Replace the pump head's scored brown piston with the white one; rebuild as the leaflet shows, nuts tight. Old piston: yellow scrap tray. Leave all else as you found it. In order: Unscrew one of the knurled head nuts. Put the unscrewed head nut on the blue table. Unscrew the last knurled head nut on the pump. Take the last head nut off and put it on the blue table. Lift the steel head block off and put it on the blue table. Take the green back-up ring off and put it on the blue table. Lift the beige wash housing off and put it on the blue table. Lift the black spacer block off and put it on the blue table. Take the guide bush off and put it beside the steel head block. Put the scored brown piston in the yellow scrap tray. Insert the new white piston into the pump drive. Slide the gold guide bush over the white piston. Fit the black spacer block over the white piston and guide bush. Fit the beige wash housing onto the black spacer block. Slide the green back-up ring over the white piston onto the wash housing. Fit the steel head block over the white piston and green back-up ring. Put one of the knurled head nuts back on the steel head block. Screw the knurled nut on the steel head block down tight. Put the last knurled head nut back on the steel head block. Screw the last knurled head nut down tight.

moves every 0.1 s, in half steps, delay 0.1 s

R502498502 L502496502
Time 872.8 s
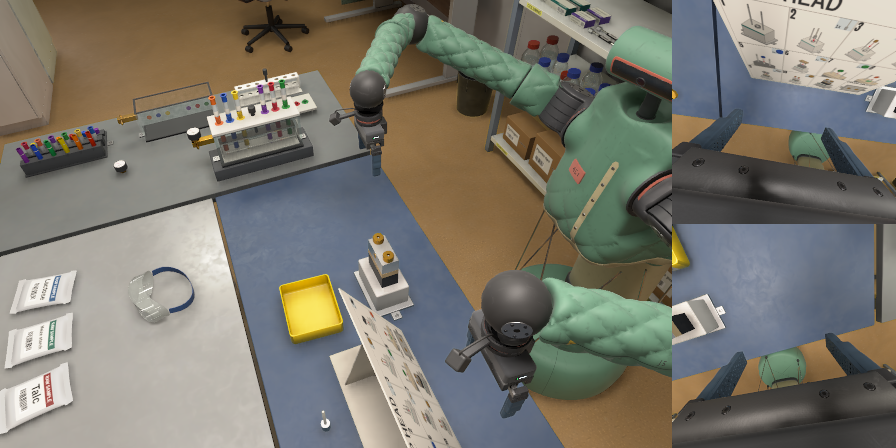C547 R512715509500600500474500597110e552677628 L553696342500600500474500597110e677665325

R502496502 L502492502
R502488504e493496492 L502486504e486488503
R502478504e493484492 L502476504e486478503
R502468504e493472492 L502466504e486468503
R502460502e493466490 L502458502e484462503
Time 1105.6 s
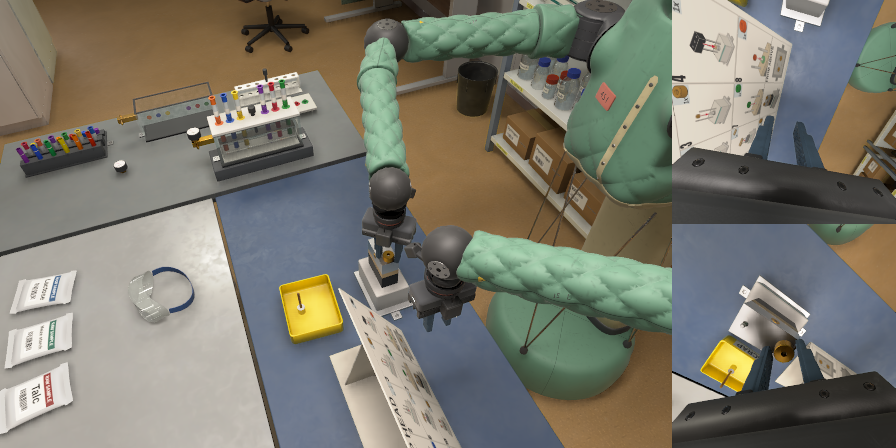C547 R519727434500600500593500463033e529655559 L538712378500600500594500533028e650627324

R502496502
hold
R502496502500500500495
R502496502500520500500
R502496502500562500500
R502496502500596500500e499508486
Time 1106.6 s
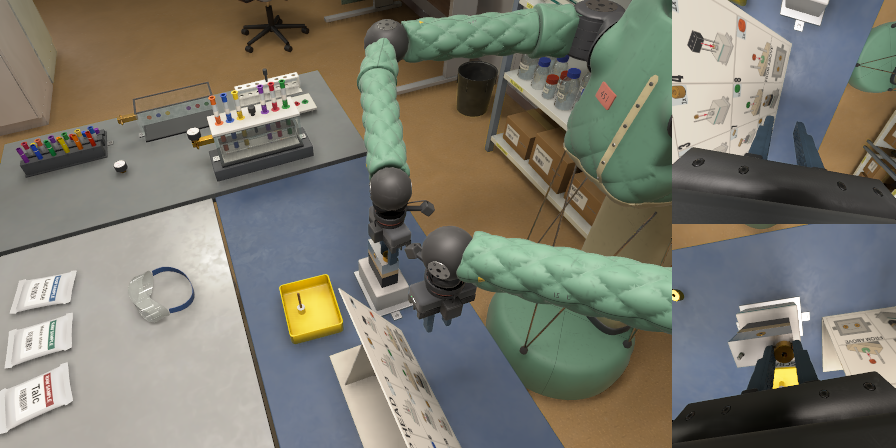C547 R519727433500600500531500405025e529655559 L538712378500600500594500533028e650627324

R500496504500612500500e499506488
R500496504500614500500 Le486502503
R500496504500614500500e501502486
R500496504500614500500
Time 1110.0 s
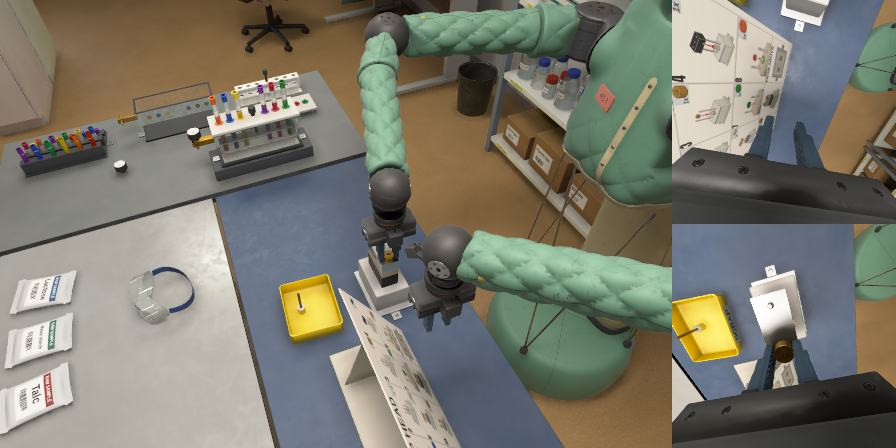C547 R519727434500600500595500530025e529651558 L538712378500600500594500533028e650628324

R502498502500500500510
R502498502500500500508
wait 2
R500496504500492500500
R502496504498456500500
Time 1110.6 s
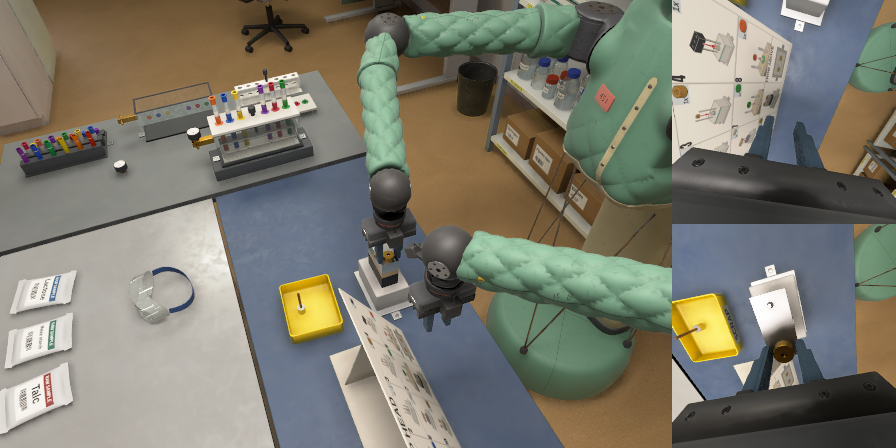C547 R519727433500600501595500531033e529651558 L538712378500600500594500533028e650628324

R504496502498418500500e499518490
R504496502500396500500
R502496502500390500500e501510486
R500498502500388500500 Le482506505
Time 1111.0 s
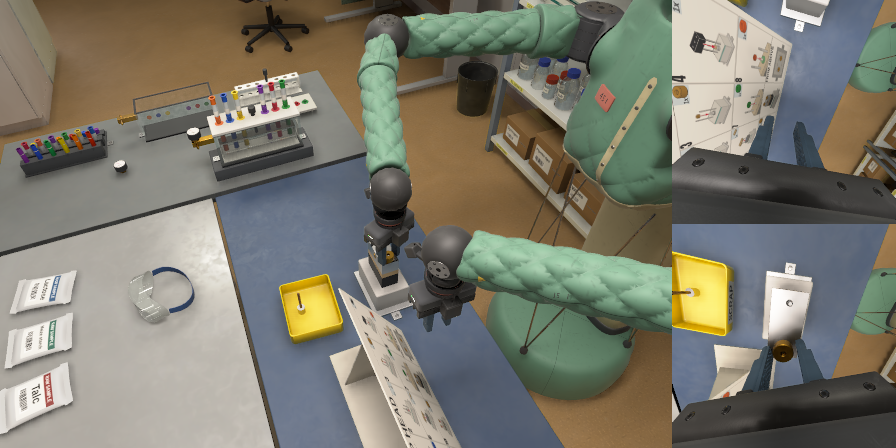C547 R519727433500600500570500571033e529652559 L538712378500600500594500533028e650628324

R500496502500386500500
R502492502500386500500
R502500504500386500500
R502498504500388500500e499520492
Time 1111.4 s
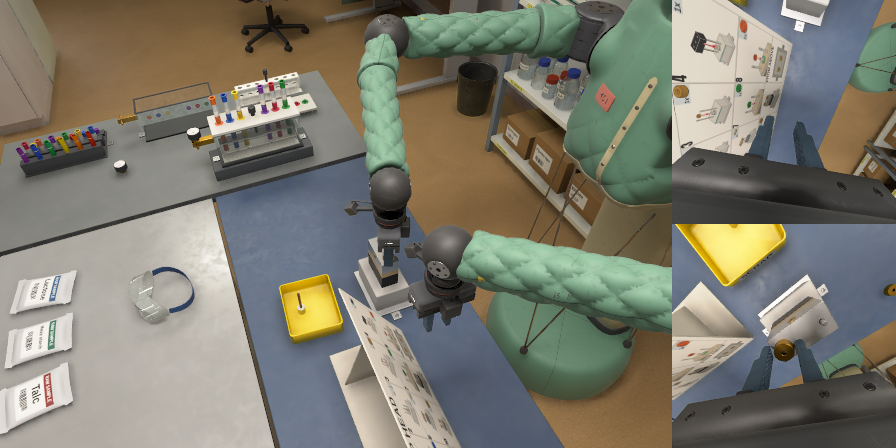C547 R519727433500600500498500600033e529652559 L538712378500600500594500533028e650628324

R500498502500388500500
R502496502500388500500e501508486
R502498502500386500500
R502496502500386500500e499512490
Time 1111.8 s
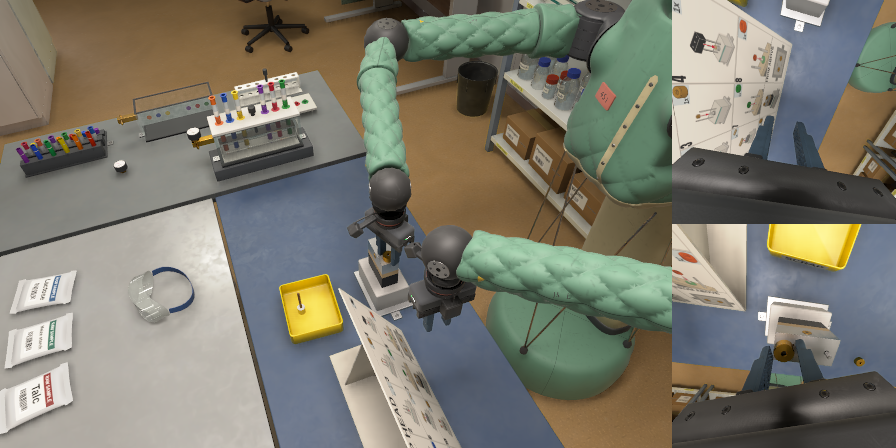C547 R519727433500600500421500562033e529654559 L538712378500600500594500533028e650629324

R502494502500386500500 Le482498505
R502498504498386500500e499510490
R502502504500386500500 Le484514505
R500492502500386502500e501504486
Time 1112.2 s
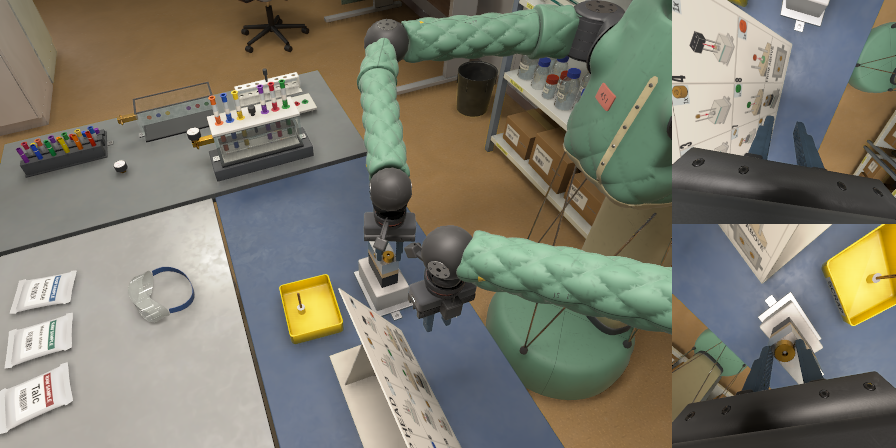C547 R520728433500600500400500496033e529656559 L539712378500600500594500533028e650627324

R502502504500388500500e501514488
R500492502500388500500
R502496502500390500500e499514490
R502498502500388500500
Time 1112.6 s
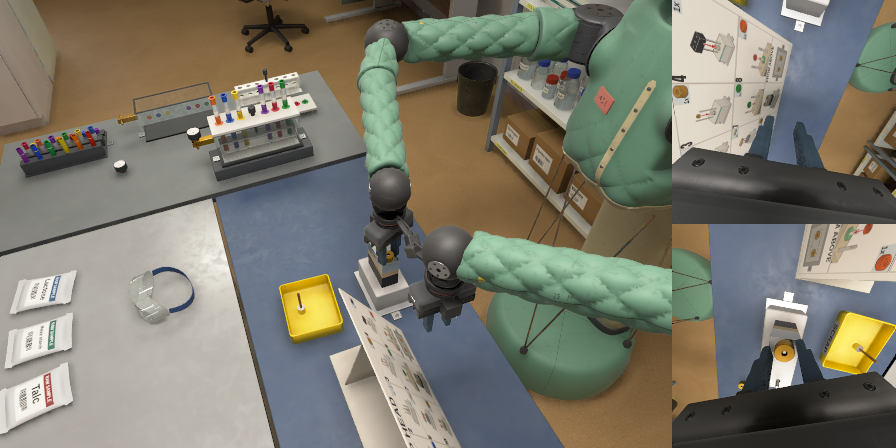C547 R519727433500600500433500425033e529656559 L538712378500600500594500533028e650629324

R502496502498386500500e501510490
R502502504500388500500
R500496502500388502500e499512490
R500492502500388500500
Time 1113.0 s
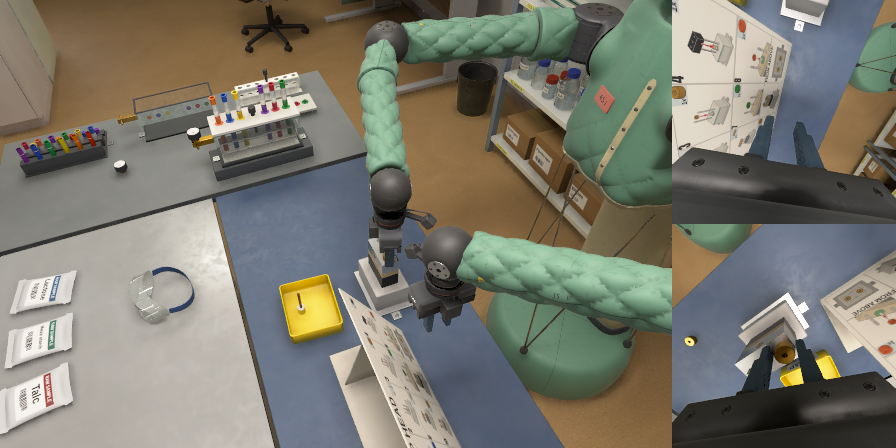C547 R519728434500600500507500400033e529657559 L538712379500600500594500533028e650629324

R502496504500388500500e499508490 Le480496506
R502502504500388500500
R500494502498392500500e501508488 Le485506507
R502496502500428500500
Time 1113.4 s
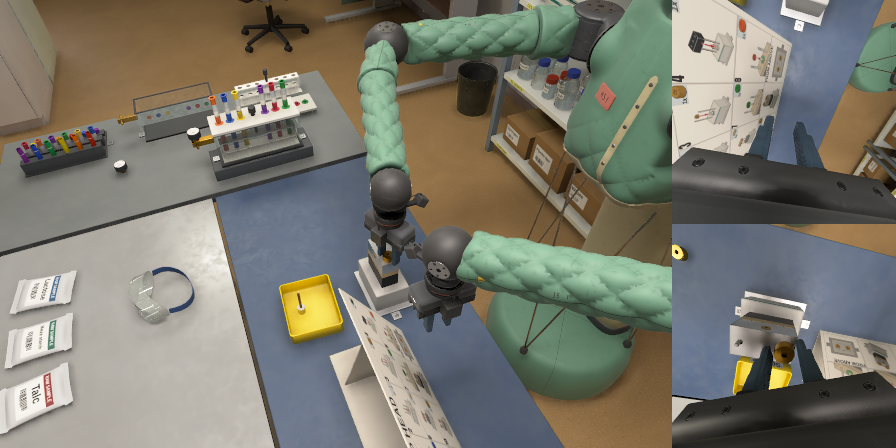C547 R519727433500600500582500443033e529657559 L538712378500600500594500533028e650627324

R502496504500468500500
hold
hold
R502498502500502500467
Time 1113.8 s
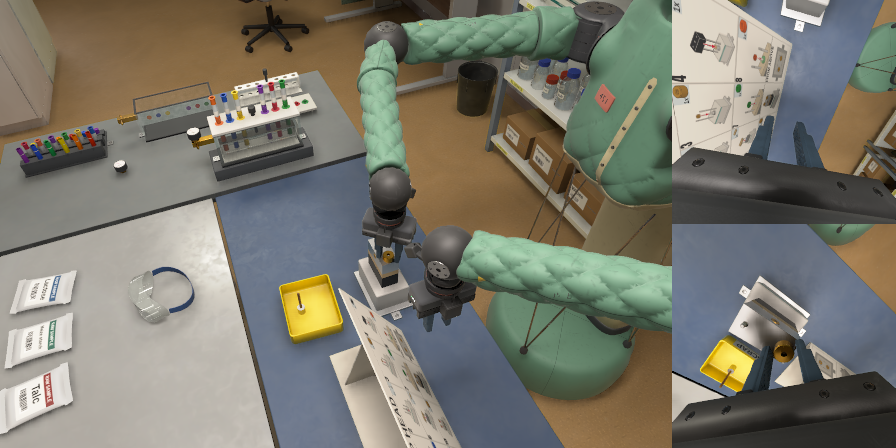C547 R519727434500600500593500463033e529657560 L538712378500600500594500533028e650627325

hold
hold
hold
R502498502498504500500
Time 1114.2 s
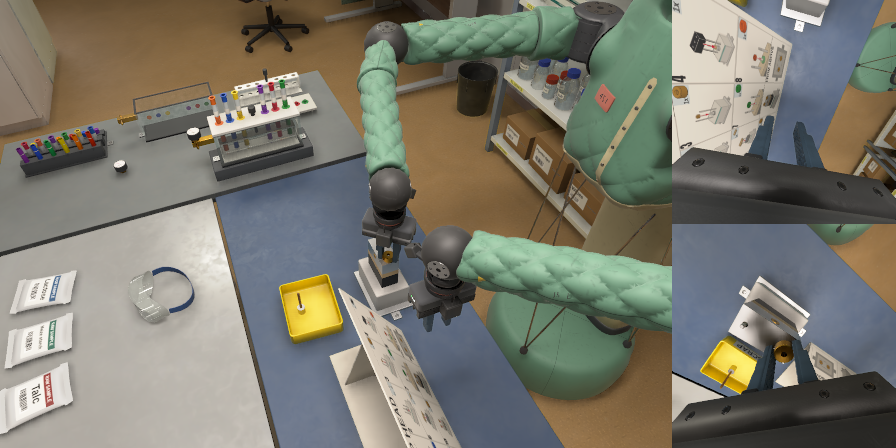C547 R519727433500600500593500463025e529657559 L538712378500600500594500533028e650627325

R502498502498538500500
R502498502500578500500e501506486
R502498502498602500500
R502498502498608500500
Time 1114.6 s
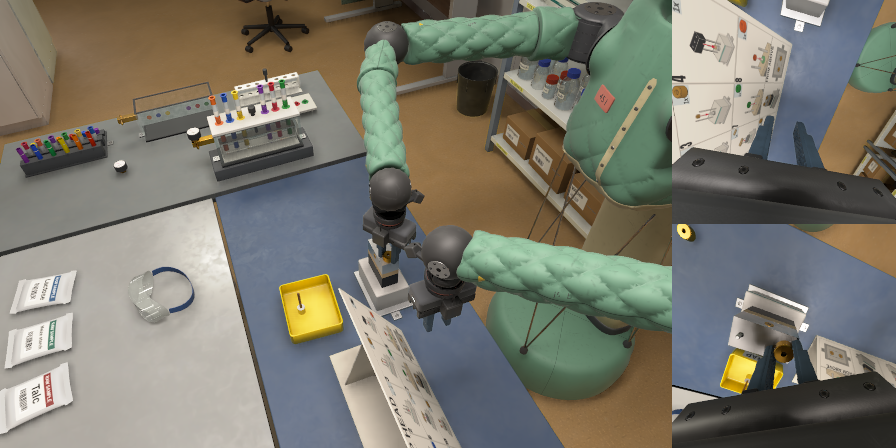C547 R519727433500600500568500426025e529657559 L538712378500600500594500533028e650628325

R502498502500610500500e499508488
R502498502500610500500 Le480504504
R502498502498608500500e501504488
R502498502500610500500 Le486516503
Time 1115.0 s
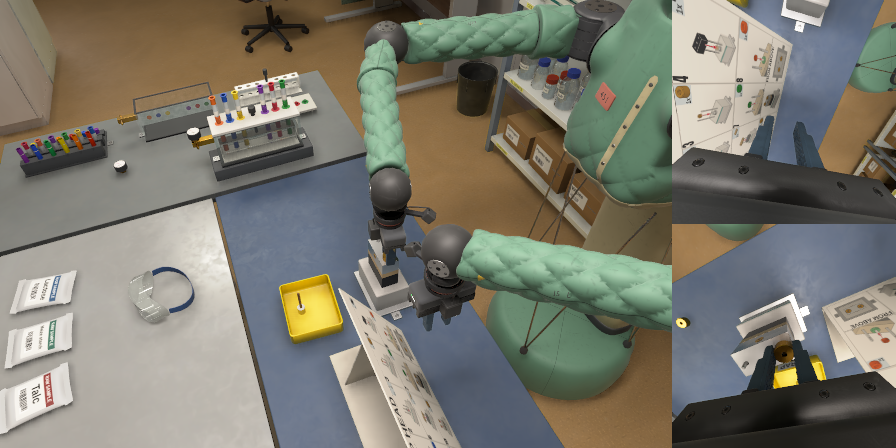C547 R519727433500600500506500400025e529656559 L538712379500600500594500533028e650626324

R502498502500608500500
R502498502498606500500
R502498502500596500500
R502498502500584500500
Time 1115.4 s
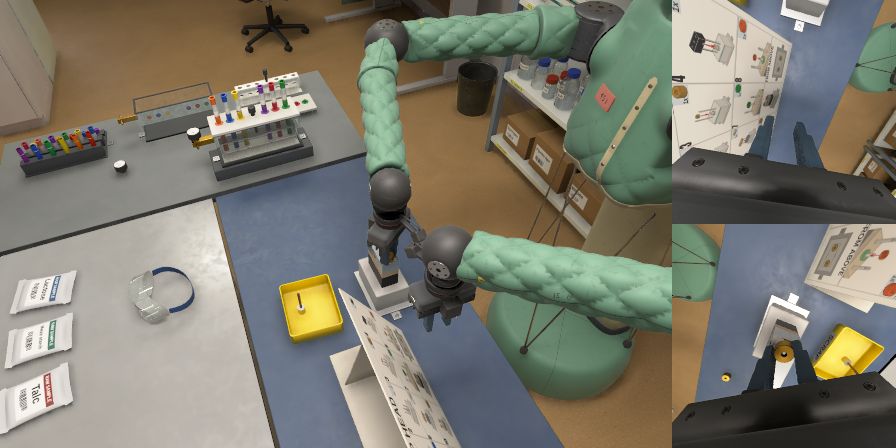C547 R519727433500600500436500423025e529655559 L538712378500600500594500533028e650628324

R502498502500578500500
R502498502500576500500e501504486
R502498504500574500500
R502498504500574500500
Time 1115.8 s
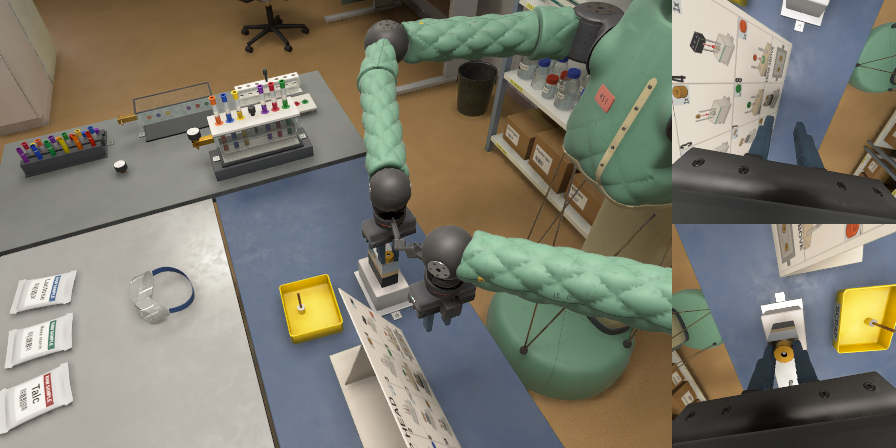C547 R519727433500600500403500474025e529655559 L538712378500600500594500533028e650628324

R502498504500574500500
R502496504500574500500e499504488
R502496504500574500500 Le482500505
R502496504500572500500e501500486
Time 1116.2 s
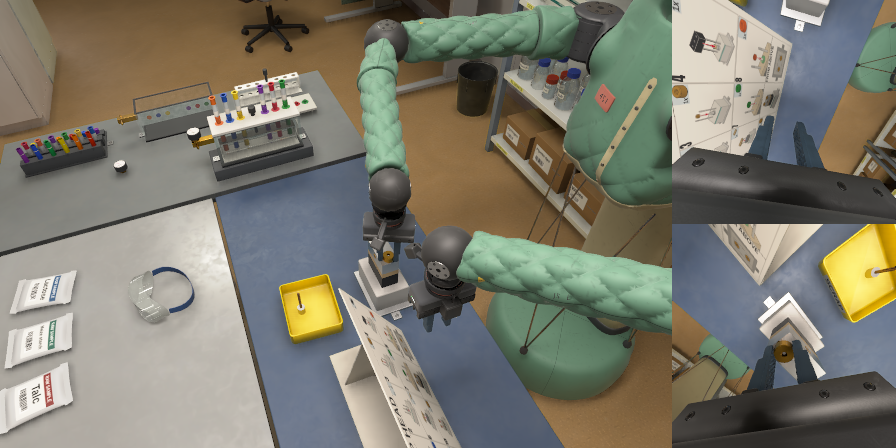C547 R519727433500600500402500519025e529655559 L538712378500600500594500533028e650628324

R502496504500556500500
R502496504500538500500
R502496504500526500500
R502496504500524500500
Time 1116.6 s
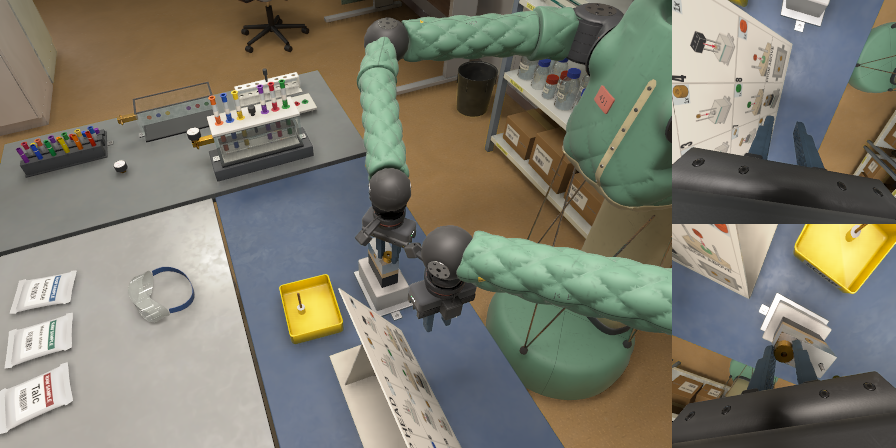C547 R519727433500600500416500554025e529654559 L538712378500600500594500533028e650628324

R502496504500526500500
R502496504500526500500
R502496504500526500500
R502496504500496500500
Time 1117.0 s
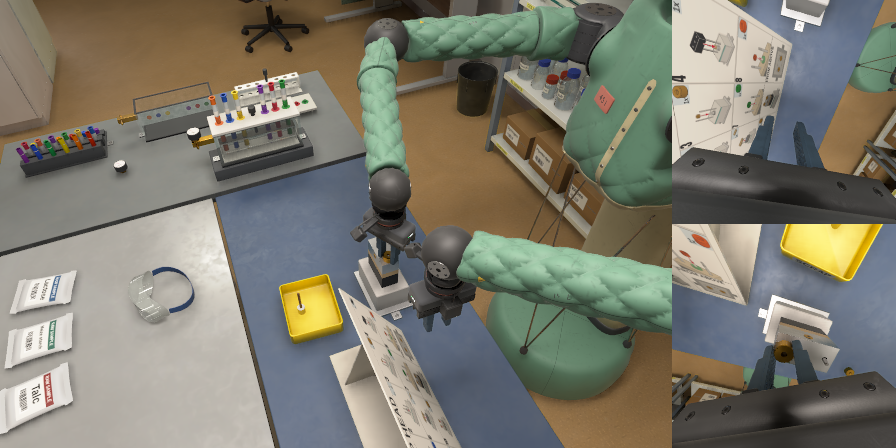C547 R519727433500600500425500566025e529655559 L538712378500600500594500533028e650628324

hold
hold
hold
hold
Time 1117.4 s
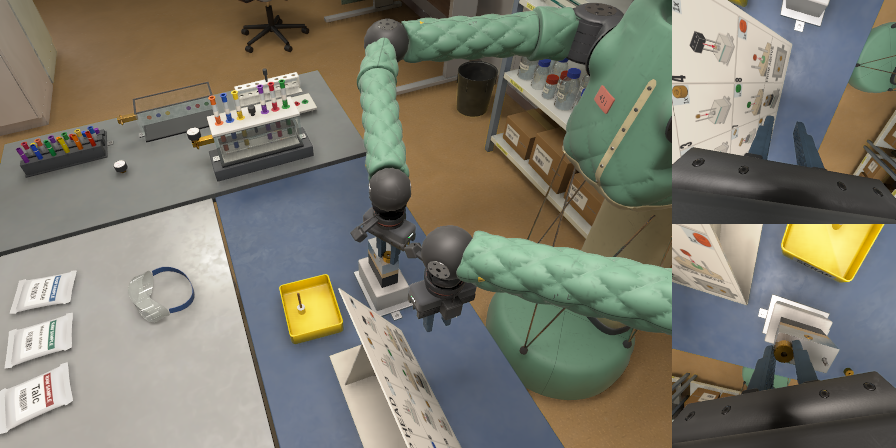C547 R519727433500600500423500564025e529655559 L538712378500600500594500533028e650628324

R502496504500516500500
R502496504500536500500e501502484
R502496504500546500500
R502496504500546500500
R502496504500548500500
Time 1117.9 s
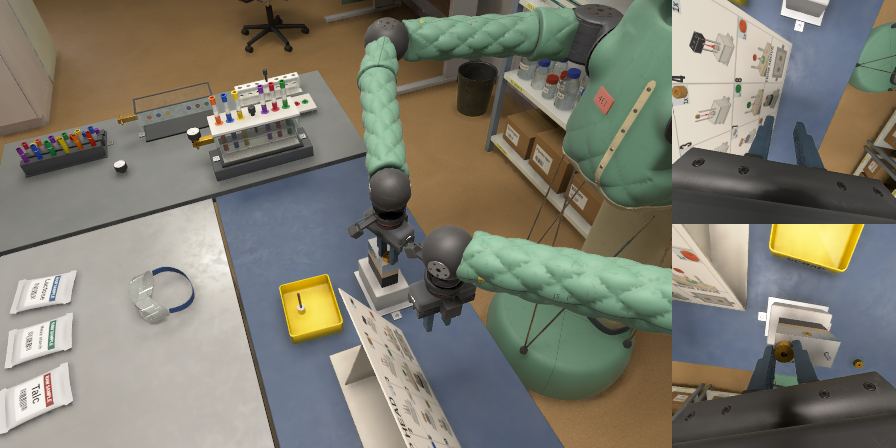C547 R519727433500600500439500579025e529654559 L538712378500600500594500533028e650629324

R502496504500546500500
R502496504500532500500
hold
hold
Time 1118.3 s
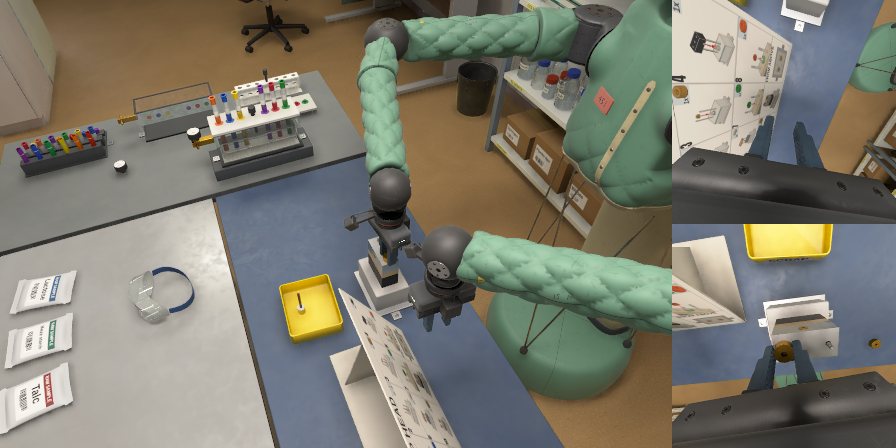C547 R519727433500600500459500591025e529654559 L538712378500600500594500533028e650629324

R502496504500500500500
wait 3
R502496504500500500515
hold
hold
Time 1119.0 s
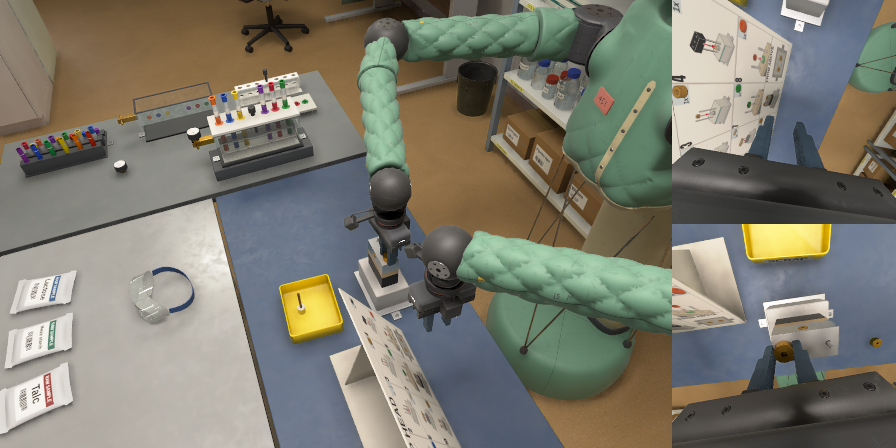C547 R519727433499600500459500591025e529654559 L538712378500600500594500533028e650629324

hold
hold
R500478502500498500500
R502456504500490500500
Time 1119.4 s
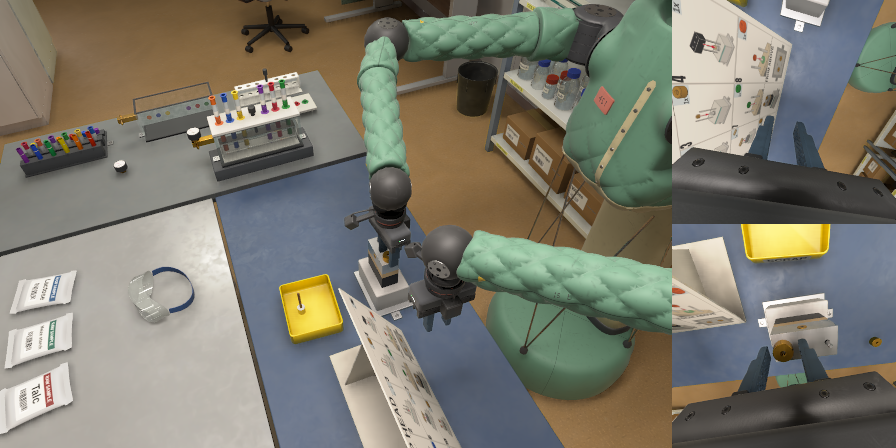C547 R519727434500600500459500591040e529654559 L538712378500600500594500533028e650629324

R502442526500476500500
R504442558500466500500
R505456586500462500500e501486570
R506476598500460500500e504494578
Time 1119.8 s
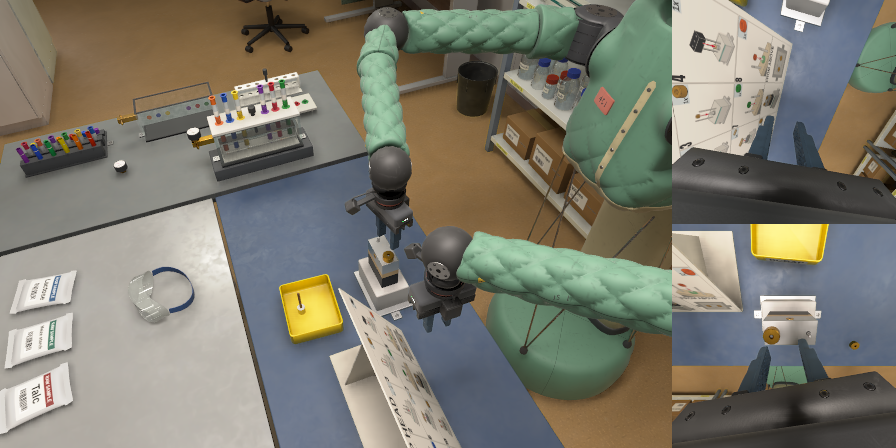C547 R519716441499600500443500582040e529650565 L538712378500600500594500533028e650629324

R506492602500460500500e506504582
R506498602500460498500e508514584
R506498600502460498500e513508585
R506500602502460500500
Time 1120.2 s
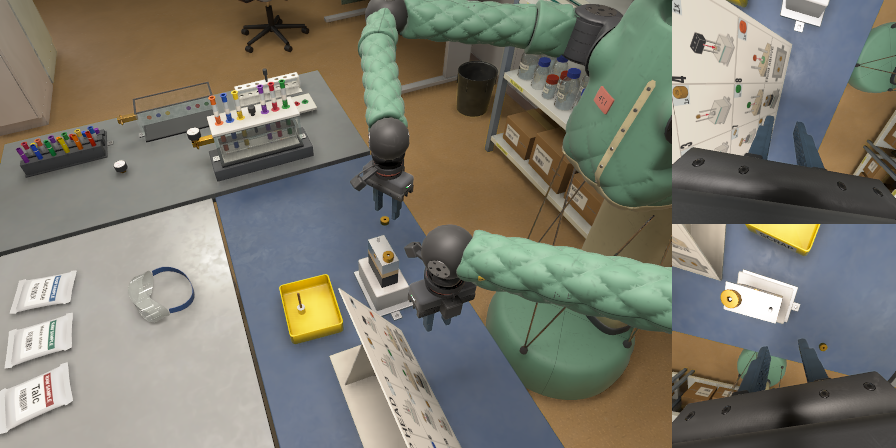C547 R520715461500600499422500563040e531649585 L538712379500600500594500533028e650629324

R508504600500462500500
R508510602500460500500
R507528596502460500500e522524577
R505542590502460500500e521526569 Le482500505
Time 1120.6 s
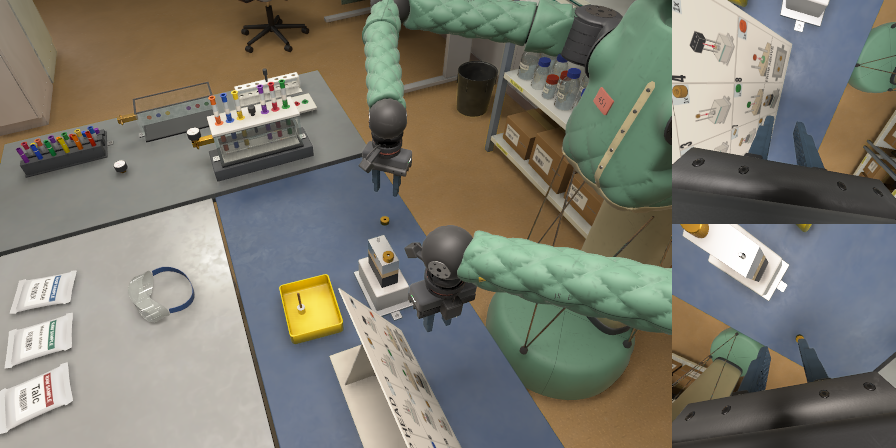C547 R521717481500600499408500539040e535651605 L538712378500600500594500533028e651629324

R504558580500460500500e521532563
R503568566500462500500
R504586554502462500500
R503590538500460500500
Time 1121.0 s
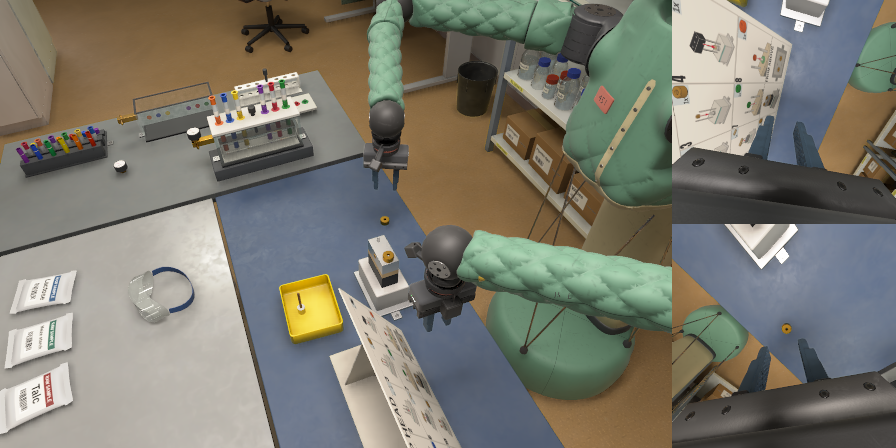C547 R522730496500600500401500511040e540656619 L538712378500600500594500533028e651629324

R504594524500460500500e502550506
R503594516500462500500e498544494 Le484502505
R501580510500468500500
R500560506500476500500
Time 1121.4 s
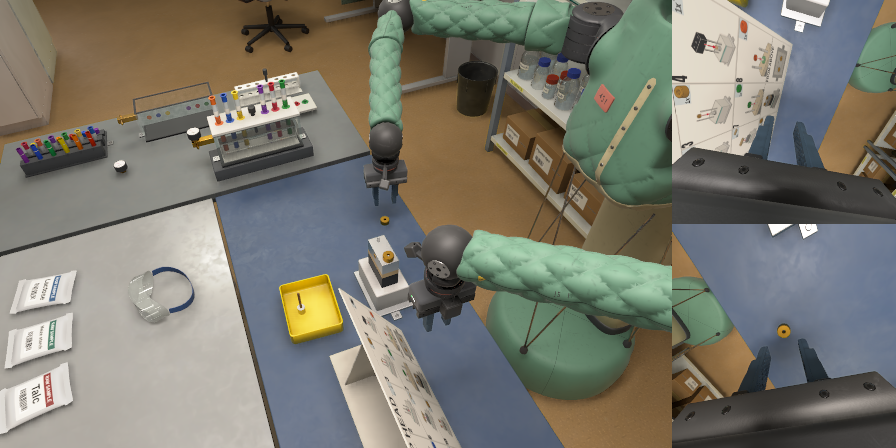C547 R522749501500600500401500484040e542665623 L538712378500600500594500533028e650628324

R500530502500486500500
R502510502
hold
hold
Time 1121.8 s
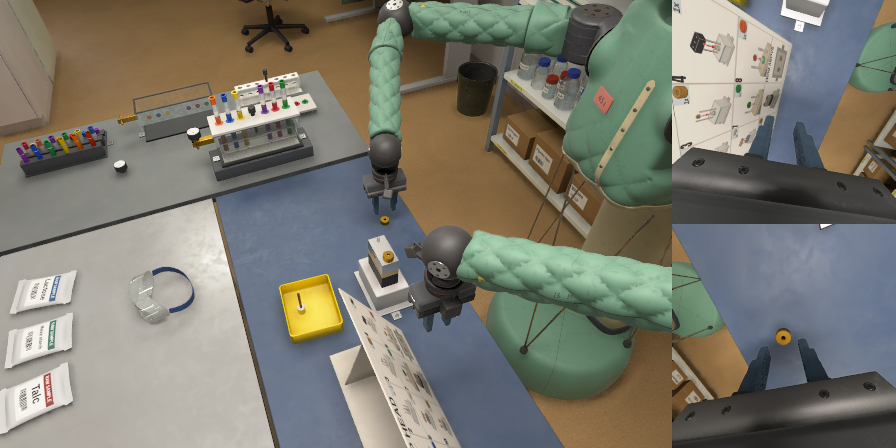C547 R522756501500600500403500475040e541669622 L538712378500600500594500533028e651629324

hold
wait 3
R502512500
R502530500
R502546502
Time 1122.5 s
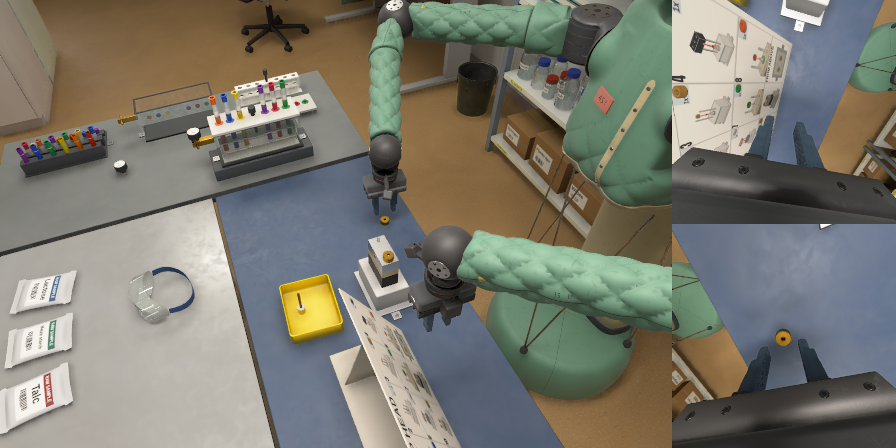C547 R522757501500600500403500476040e541669622 L538712378500600500594500533028e651629324

R502548502e495526484
R502538502e495520484
R502526502
R502512502
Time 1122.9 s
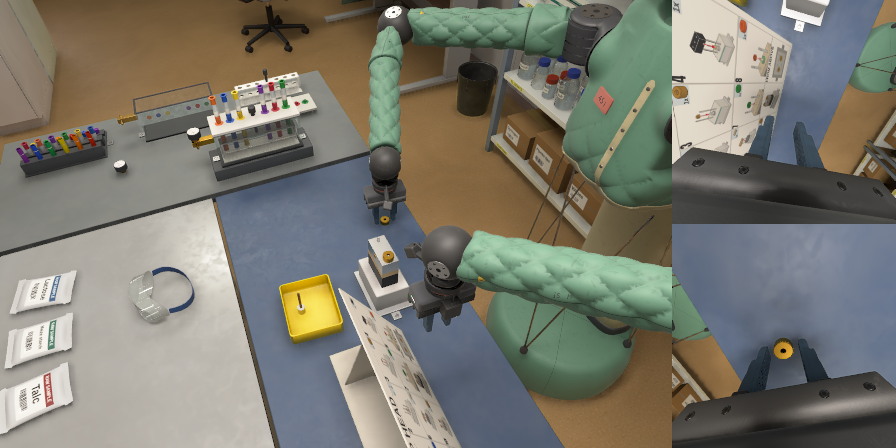C547 R522766501500600500403500476040e541674620 L538712378500600500594500533028e651629324

hold
hold
R502498502500500500481
hold
hold
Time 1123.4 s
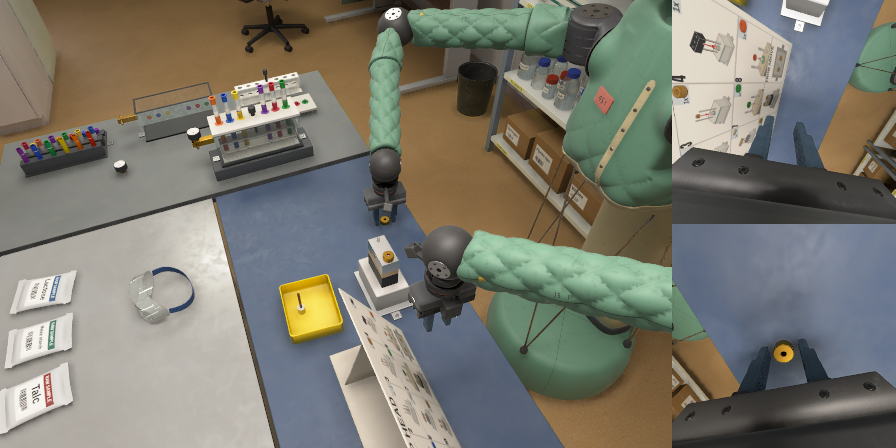C547 R522768501500600500403500476040e541675620 L538712378500600500594500533028e651629324

hold
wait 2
R502494502498498502500
R502482502498496502500
R500464502500492500500
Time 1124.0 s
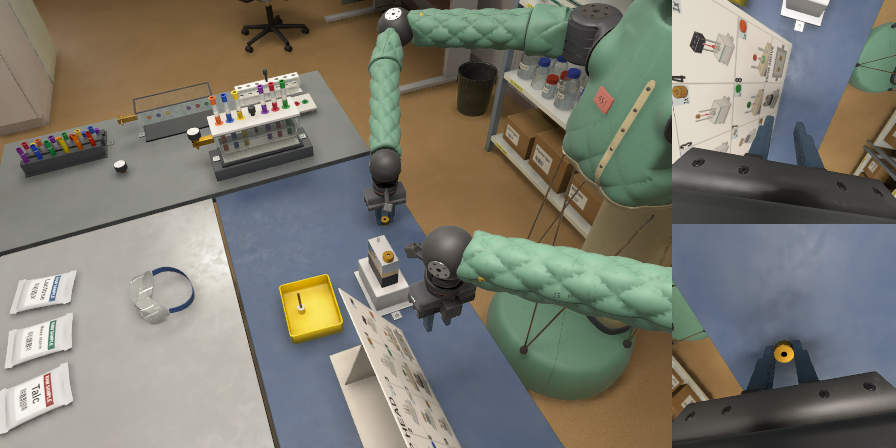C547 R522768501500600500403500475025e541675620 L538712378500600500594500533028e651629324

R500436502500482500500
R502414502500472500500e498460502
R502394500500466500500e498450502
R502388496500462500500e496446496
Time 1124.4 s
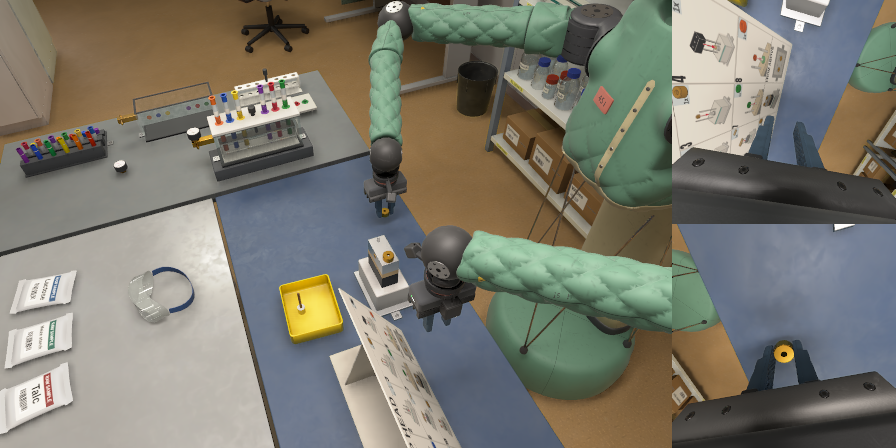C547 R522754501500600500408500461025e541666622 L538712378500600500594500533028e651629324

R499388488500462500500e493450487 Le482506505
R496390478500462500500e490452475
R495396460500462500500e483460457
R494404444500462500500e477462442
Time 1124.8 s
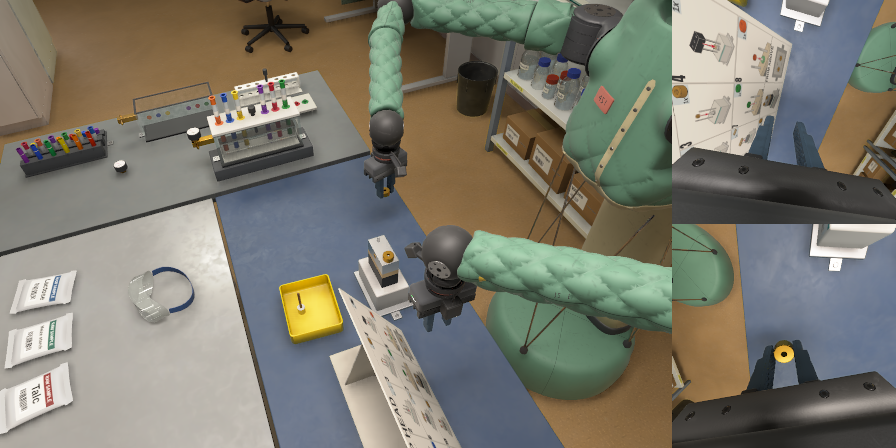C547 R522734498499600500420499440025e541657621 L538712378500600500594500533028e651629324

R490418427500460500500e472466424
R489436413500460500500
R486456401500462500500
R488472395500462500500
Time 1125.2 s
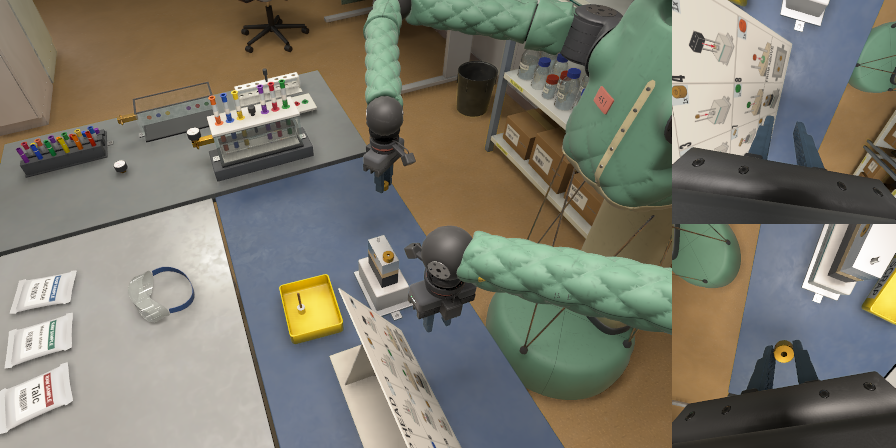C547 R519716481500600500442500418025e535649603 L538712378500600500594500533028e651629324

R486488393500462500500e471504384
R486496393498462502500e477504385
R486510403498464502500
R489524415498466500500
